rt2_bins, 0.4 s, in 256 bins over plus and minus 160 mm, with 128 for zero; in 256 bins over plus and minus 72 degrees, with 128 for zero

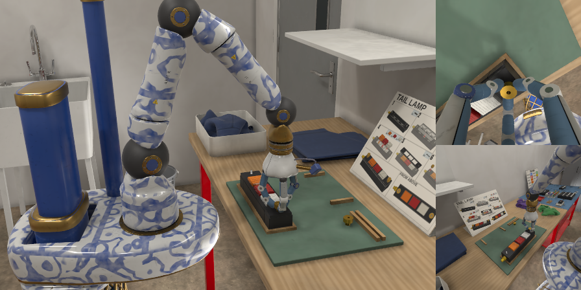R 388 40 81, 0 1 -100, -83 -56 -1, 18, tips 0 -16 145, 14 8 145, -16 9 145. Base. Camera 244 -1056 676, -1 93 -36, 100 0 -3

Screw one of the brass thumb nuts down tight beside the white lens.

0 128 128 129 128 128 121 249 128 126 129 130 129 130 127 130 130 128 128 128
